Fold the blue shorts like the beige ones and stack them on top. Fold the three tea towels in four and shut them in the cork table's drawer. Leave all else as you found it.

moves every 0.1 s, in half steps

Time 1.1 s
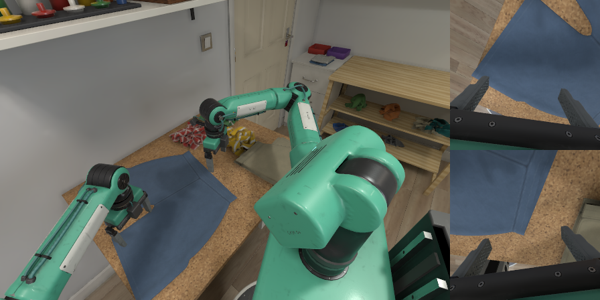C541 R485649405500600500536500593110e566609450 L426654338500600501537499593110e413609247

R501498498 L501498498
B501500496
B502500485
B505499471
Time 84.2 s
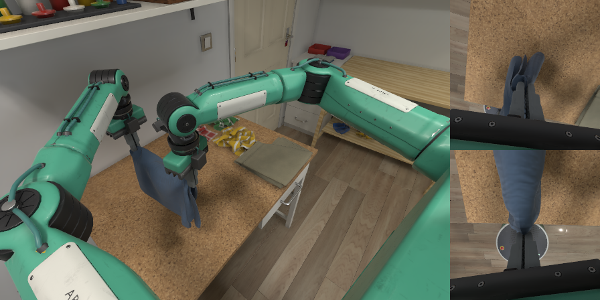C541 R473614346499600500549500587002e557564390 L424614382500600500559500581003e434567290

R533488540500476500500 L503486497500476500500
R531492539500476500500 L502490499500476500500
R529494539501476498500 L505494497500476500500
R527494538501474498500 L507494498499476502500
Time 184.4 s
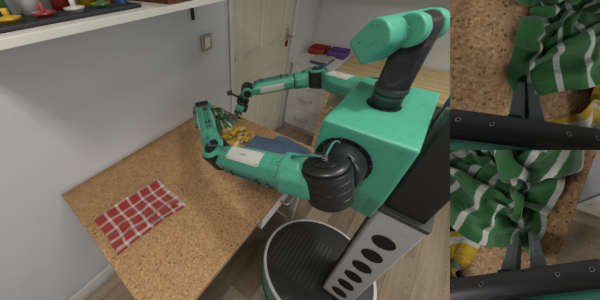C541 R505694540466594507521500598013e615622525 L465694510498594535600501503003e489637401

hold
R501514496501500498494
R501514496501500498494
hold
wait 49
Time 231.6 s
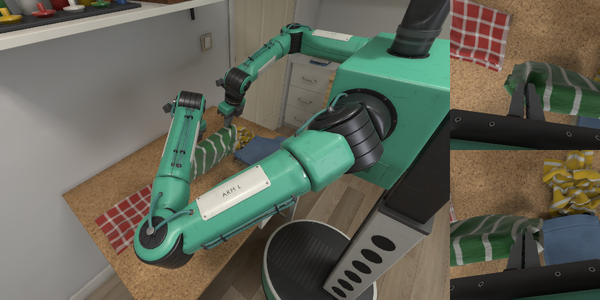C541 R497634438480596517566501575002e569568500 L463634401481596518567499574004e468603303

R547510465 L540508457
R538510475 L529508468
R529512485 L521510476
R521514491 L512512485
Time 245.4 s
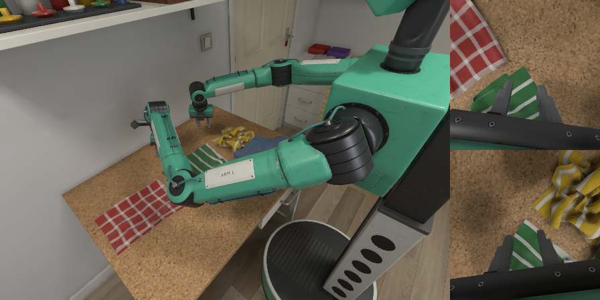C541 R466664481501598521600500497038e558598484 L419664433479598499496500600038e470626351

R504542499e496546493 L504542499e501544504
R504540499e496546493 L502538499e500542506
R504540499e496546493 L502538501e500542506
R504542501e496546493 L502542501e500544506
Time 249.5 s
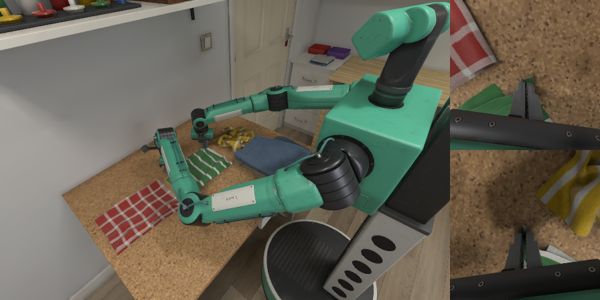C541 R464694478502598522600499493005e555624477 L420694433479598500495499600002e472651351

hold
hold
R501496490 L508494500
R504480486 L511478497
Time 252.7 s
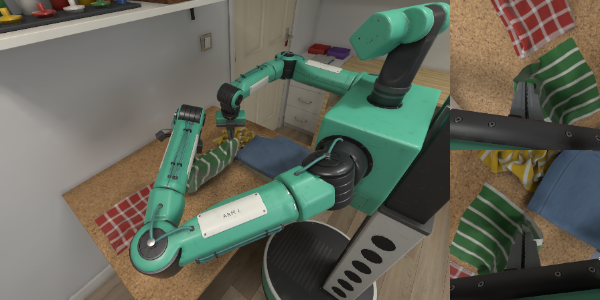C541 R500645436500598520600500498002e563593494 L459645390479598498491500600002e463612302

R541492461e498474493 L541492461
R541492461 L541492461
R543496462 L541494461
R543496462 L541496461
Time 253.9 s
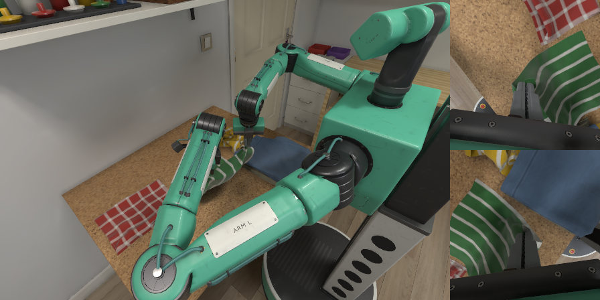C541 R516644421500598520600500498002e562584491 L475644375480598498491500600002e470608287

L505498497
hold
hold
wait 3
B499500500
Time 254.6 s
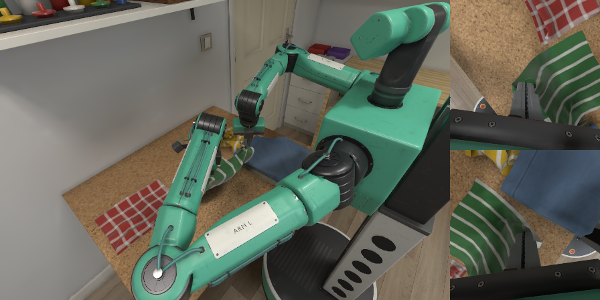C541 R516644421500598520600500498002e562584491 L475644375480598498491500600002e470608287

B492500500
B478500500
B462500500
L510492492501500502500 B450500500
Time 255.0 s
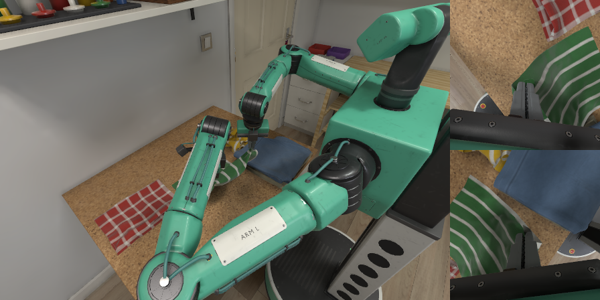C541 R521644416501598520600500498002e569583485 L481644370480598498491501600002e476608281

B444500500
R502498501502500501500 B443500500
B448500500
B457501500
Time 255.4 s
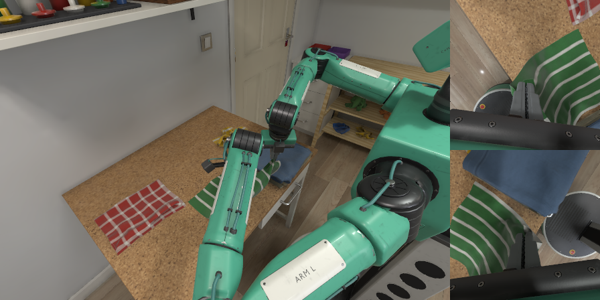C541 R540643399500598521600500498002e586583469 L500643353479598499491500600002e494608266

B470501500
B486500500
L499500504
hold
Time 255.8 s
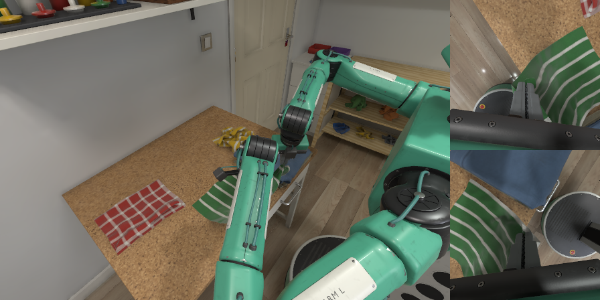C541 R546643393500598521600500498002e592583463 L506644348479598499491500600002e500608261

hold
hold
R510494494
hold
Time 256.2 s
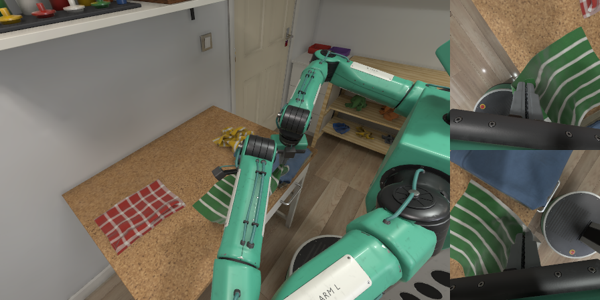C541 R546643394500598521600500499002e592583463 L506644348479598498491500600002e500608260

hold
hold
hold
hold
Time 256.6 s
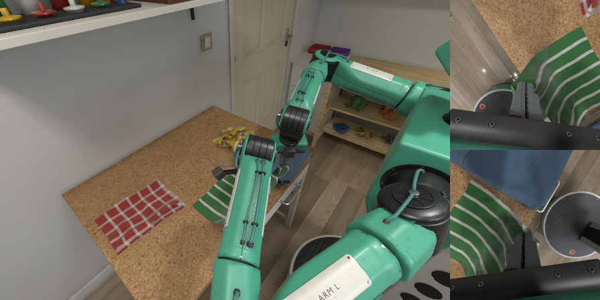C541 R546644394500598521600500498002e592583464 L505644348480598498491500600002e500608260

hold
hold
hold
hold
R504524501 L504524501
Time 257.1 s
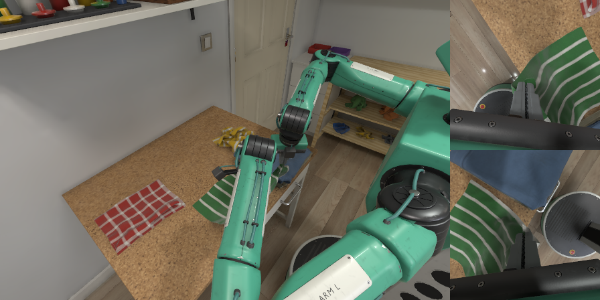C541 R546644394500598521600500498002e592583464 L505644348479598498491500600002e500608260

R503550503 L503550503
R501558502 L501556504
R499548504 L497546505
R494538509 L491536510
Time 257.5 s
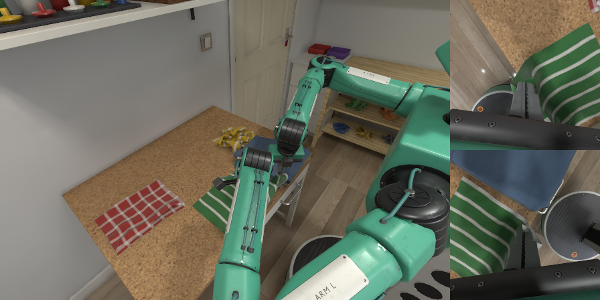C541 R545656395500598521600500498002e591590464 L505656349480598498491500600002e501611260

R488530515 L486528515
R479524524 L479524524
R474520528 L471520530
R470518529 L469518531
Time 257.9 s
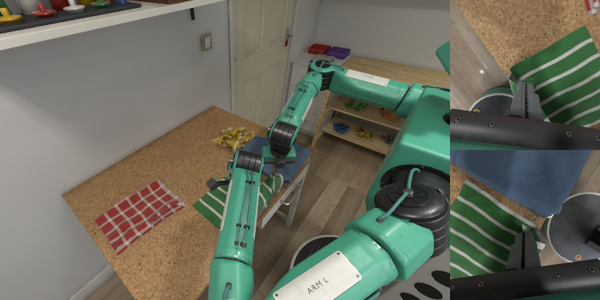C541 R540661400500598521600500498002e592593465 L499661354480598498491500600002e499614264

R470518529 L469518531499502502500
R470518529500502500500e501508502 L470518529
R470520527e501508502 L470518529
R470518527e497510497 L470518529
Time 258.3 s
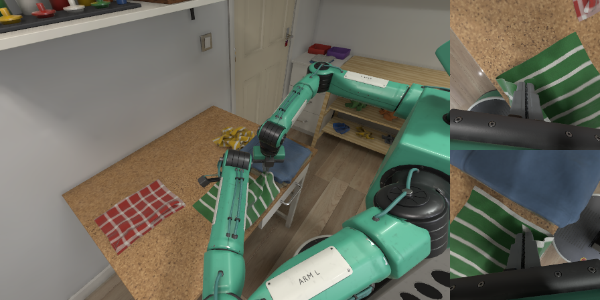C541 R533666406501598521600499497002e592595465 L492666361479598498492500600002e497618269

R472518528 L469516531500502500500
R471518530 L469516531
R470518529 L469518531
R470518529499502502500 L469518531
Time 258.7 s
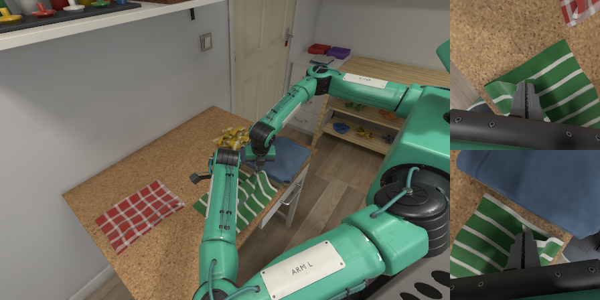C541 R527669411501598521600499497002e592598465 L485669367480598498493500600002e495620276

R470518529 L470518529
R470518529 L471518530
R472520528 L470518529
R473522526 L470520529500502500500
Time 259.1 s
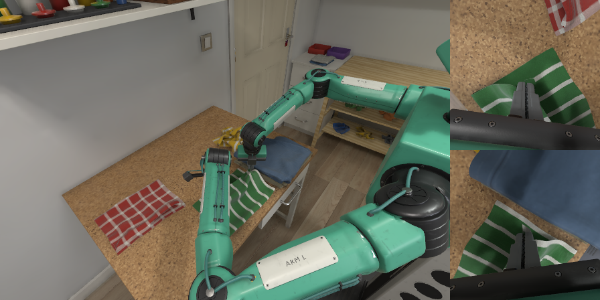C541 R520674418501598520600500497002e591602464 L478674373479598498493501600002e494623282

R472522528e490512489 L472520528e492506529
R472522528 L474520526
R474520526500502500500 L474520528
R475522524 L474524528
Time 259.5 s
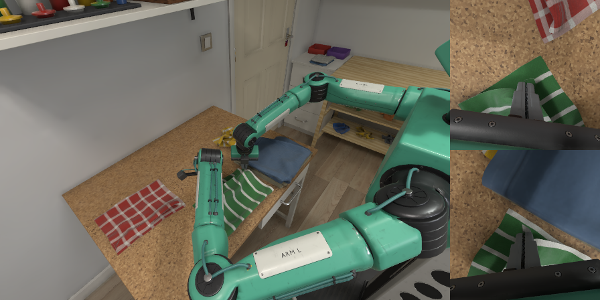C541 R513679423501598520600499496002e589605462 L471679379480598498494501600002e492625288

R475524524 L474524526
R474526526501500502500 L475524524
R477524525 L477522523502502501500
R488514515 L486514515
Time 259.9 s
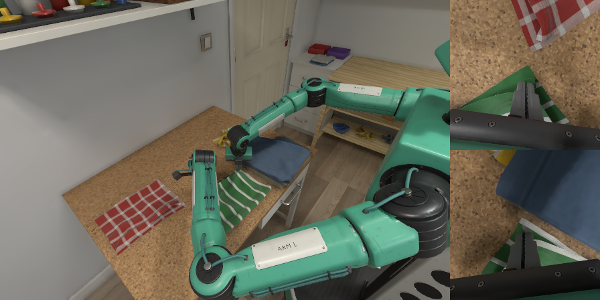C541 R507686429501598521600500495002e588609460 L465686385480598499494500600002e492628294

hold
hold
hold
hold
hold
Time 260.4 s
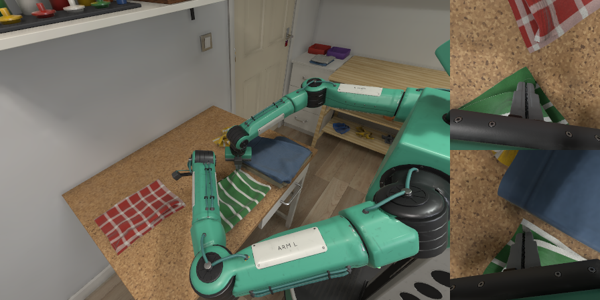C541 R507686429501598521600500495002e588609460 L465686385479598499495500600002e492628295

R500498500
L501498502
R501498498
hold
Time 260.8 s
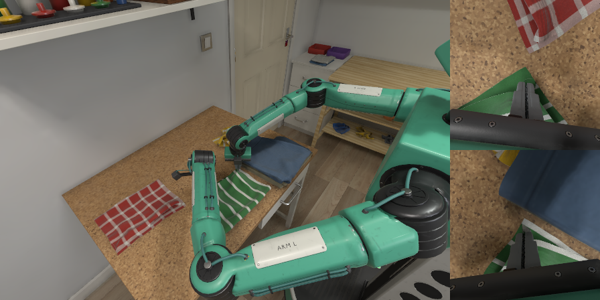C541 R506686429501598521600500495002e588609459 L464686385479598499494500600002e492628295

L502496499
hold
R501504502 L499502502
R496516507 L497514505
R496524507 L497524505
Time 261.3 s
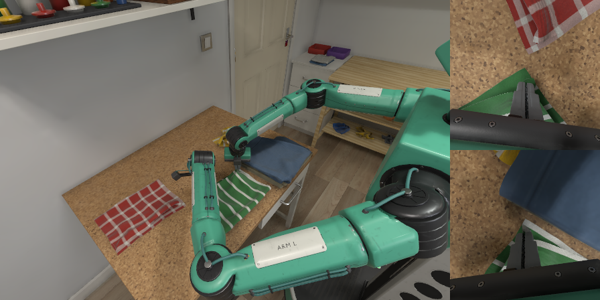C541 R506687430501598521600500495002e587610459 L464686386479598499494500600002e492629296

R499524504e496512491 L499524502
R502520501e494508490 L502520501
R502516499 L504518499
R502514499 L502514501
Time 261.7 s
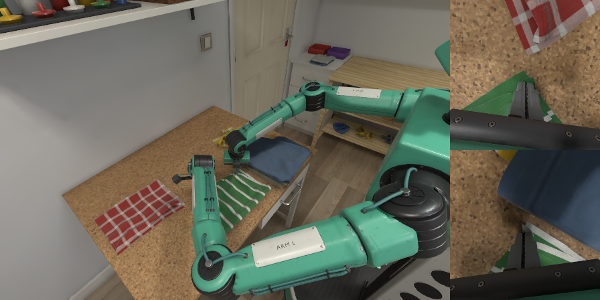C541 R505692430501598521600500495002e587612457 L463692386479598499494500600002e493631296

R502506501
L502498501
hold
hold
R503500503500500500510 L501498498500498500510
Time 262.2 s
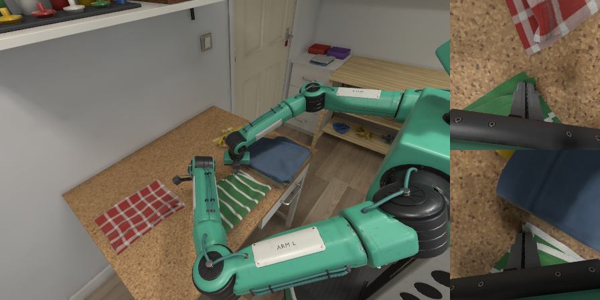C541 R505693430501598521600500495002e587613457 L463693386479598499495500600002e493631296

R505500503500500500516 L499498498500498500517
R507500504 L499498498
R507500504500500500510 L501496498500500500509
R507500504 L501496496
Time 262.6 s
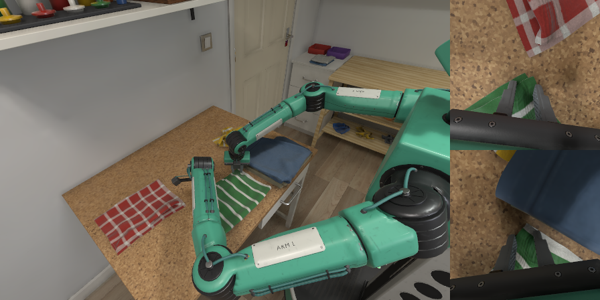C541 R506693431501598521600500496028e587613458 L463693386480598499494500600028e493631296

R507500504500500500509 L499496498499500502509
L501498498
R506498502 L502496499
R504490501 L502488499
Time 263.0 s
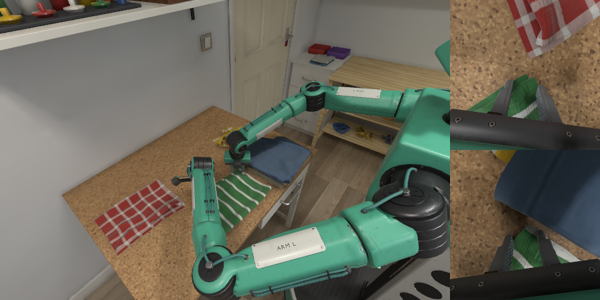C541 R506693431501598521600500496037e587613458 L462693385479598499494500600037e493631295

R504480501500500500503 L502478501500500500503
R504464501 L502464501
R504452501 L502452501e493478502
R502440501 L502440499
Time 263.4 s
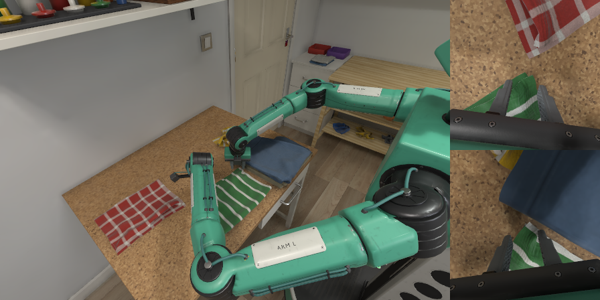C541 R506688431501598521600500496040e588609460 L462688385479598499494500600040e492628295

R502430499 L502428501
R502414501e501452504 L502414501
R501408502e501448502 L504408501e494480507
R502438501 L504438501e494480507
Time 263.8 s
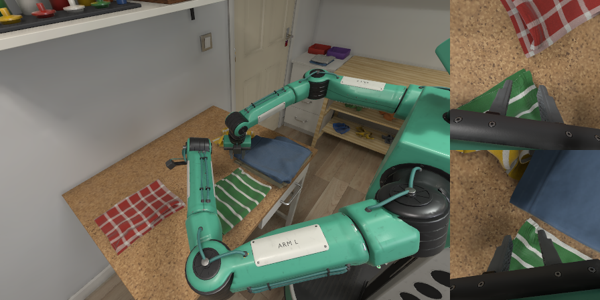C541 R506669432501598521600500496040e589599462 L462669385479598499494500600040e490622295

L504478501
hold
R502500501
hold
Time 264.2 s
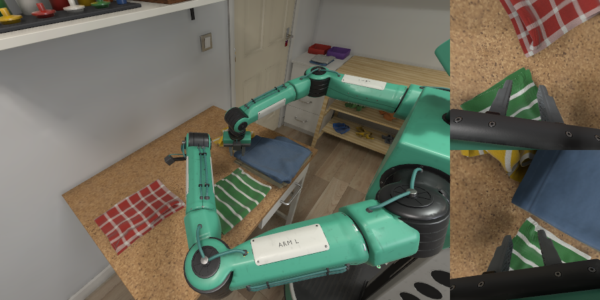C541 R506667432501598521600500496040e589598461 L462667385479598499494500600040e490621295

B506500501
B517499501
B528499502
B537499502
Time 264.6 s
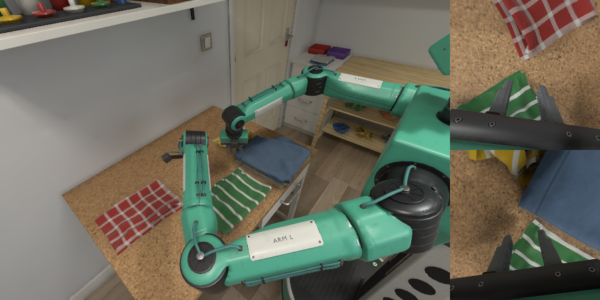C541 R501667435501598521600500496040e584598466 L458667389479598499493500600040e486621300

B545499502
B549498503
B548498503
B545498503
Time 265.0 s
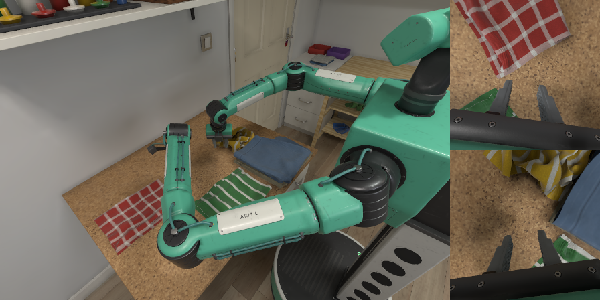C541 R485667448501598521600500497040e568598479 L442667402479598498492500600040e471621312

B540499502
B532499502
B521500501
hold
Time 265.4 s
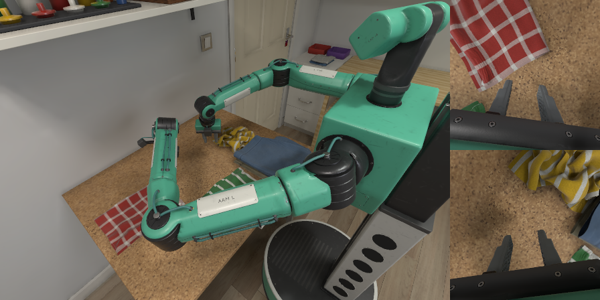C541 R475667457501598521600500497040e557598488 L432667410479598498492500600040e461620320

hold
hold
hold
hold
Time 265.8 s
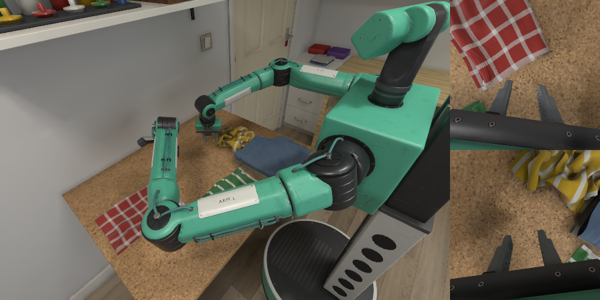C541 R475667456501598521600500497040e557598488 L432666409479598498492500600040e461620320

hold
hold
hold
hold
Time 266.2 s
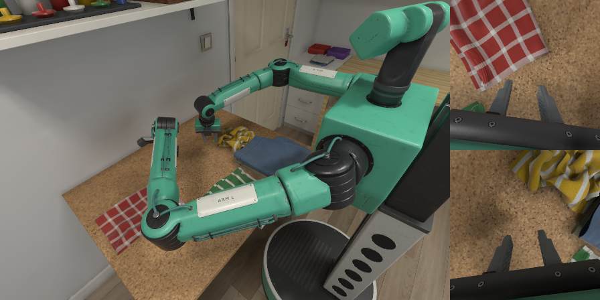C541 R475667457501598521600500497040e557598488 L432667410479598498492500600040e461621320

hold
R516496533 L516498535500502500500
R531494564 L529498570500506500500
R538494582 L537496586
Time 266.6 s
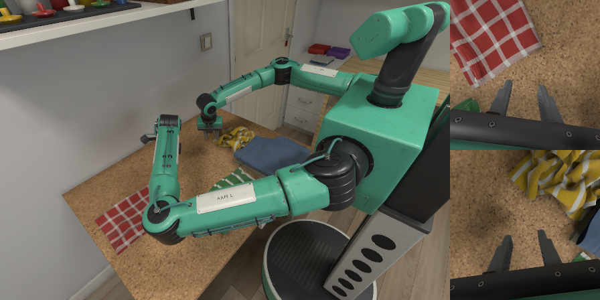C541 R477667463501598521600500497040e561598493 L434667417479598499494500600040e460622327

R539496581e543494549 L536496582499506502500
R536494574e542494544 L535498578500506500500
R535494571e539496539 L536498576500506500497
R536496574e545502541 L536498576500506500500
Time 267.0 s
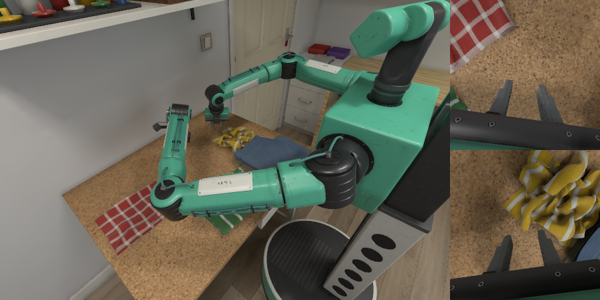C541 R484666478500598521600500497040e570596504 L440667432479598499497500600039e461623343

R538496576e546502539 L536498574500506500500
R538496576e543498534 L536496574502506501500
R539498572500500500497e543500532 L539500570502508501500e514502572
R537496572e543500532 L537498570500506500500e517492569
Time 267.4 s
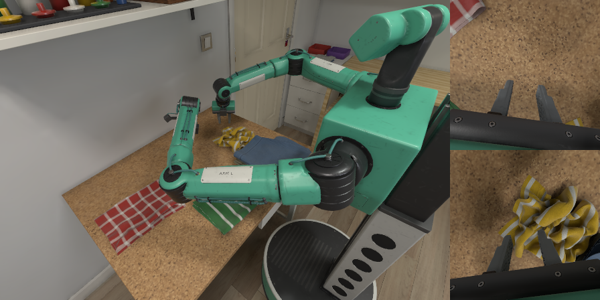C541 R491666495501598521600500497040e581596512 L448667448479598500502500600037e463624358

R539496572e540498527 L540498568500506500500
R539500572 L540502566500506500500
R537496570 L538500566500506500500
R537496570 L539498564502506501500e528492565
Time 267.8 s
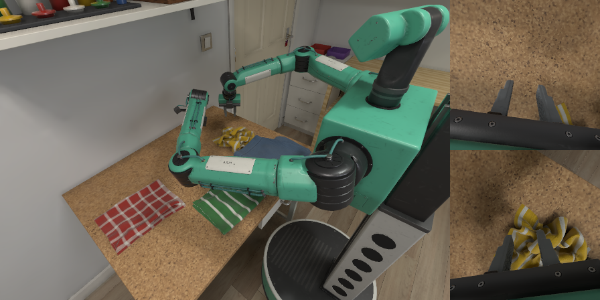C541 R500665512500598521600500497037e591596519 L457668465480598501507501600037e467623373

R540498568 L541502563502506501500e531494564
R540498568 L540508560e533500563
R540502568 L540518558500502500500e537506565
R537500570 L540526558e539508562
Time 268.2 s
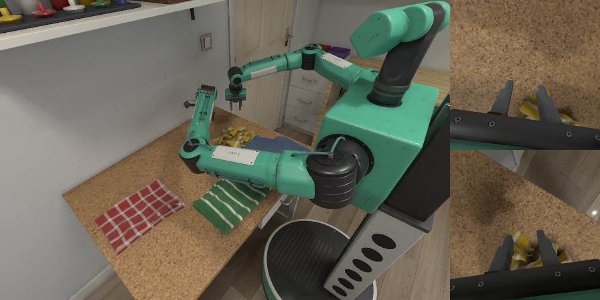C541 R508666528500598520600500498037e601595523 L465670479480598502510500600037e474623386

R538502568 L541536556e542512559
R540502566 L540544552e545514557
R538500560 L537544547
R524498535 L523526529
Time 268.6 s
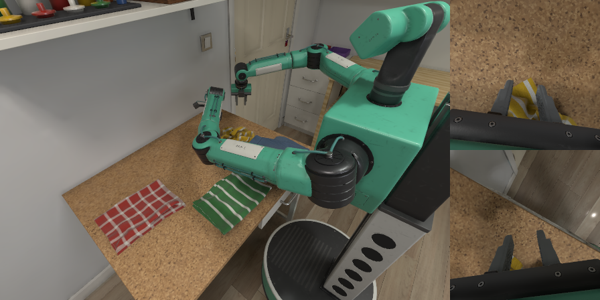C541 R515666541500598520600500497037e609596526 L472678490480598501510501599037e483625397

R508498510
L499498496
hold
hold
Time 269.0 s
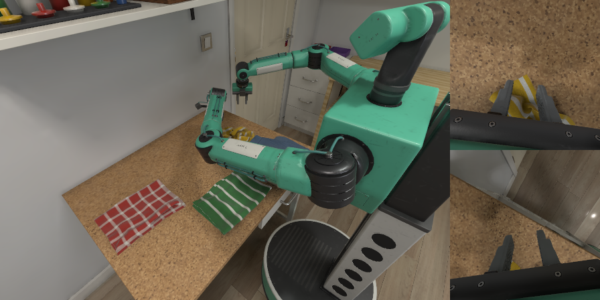C541 R517666544501598521600500497037e610596526 L474680492480598502510500599037e484626398

hold
R501498496
hold
hold
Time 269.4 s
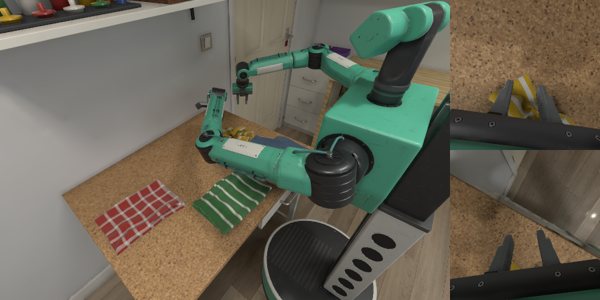C541 R517667544500598521600500497037e610596526 L474680493479598502510500599037e484626398

hold
hold
L502520499
L504540501
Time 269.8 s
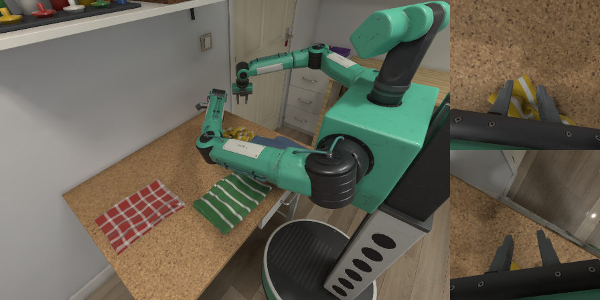C541 R517666544500598521600500497037e610596526 L475683493480598502510500599037e484627398

L506548502
L508540502
L513532499
L514526495
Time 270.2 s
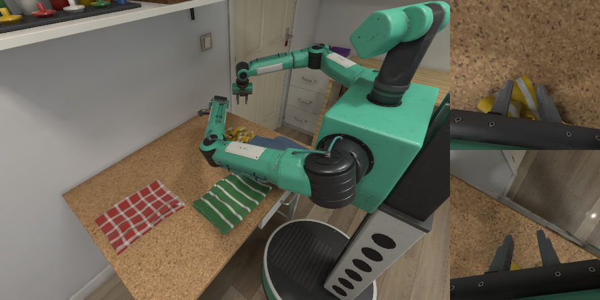C541 R517667544501598521600500497037e610596526 L476691493480598502510500599037e487631399

L509518496
L505514497
L502510499
L501506496
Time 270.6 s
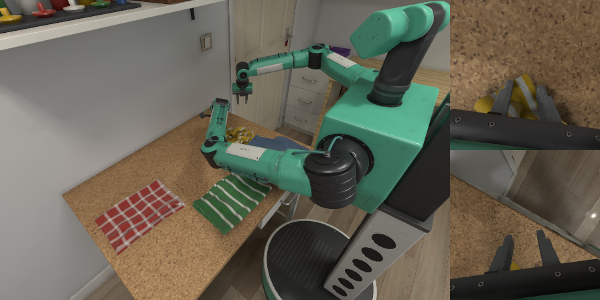C541 R517666544500598521600500497037e610596526 L477694493479598502510500599037e488633399

L501506496500500500497
hold
L501506496500500500490
hold
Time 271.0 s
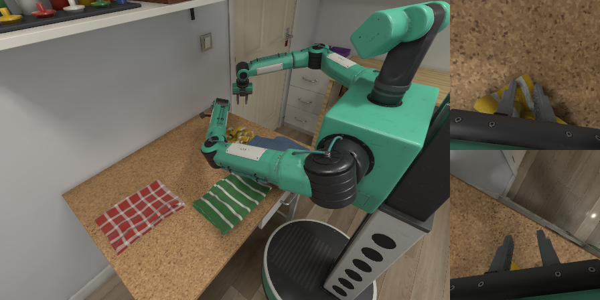C541 R517667544500598521600500497037e610596526 L477694493479598503510500599026e488633399

L499506496498500499509
hold
hold
hold
L485506494500498500500
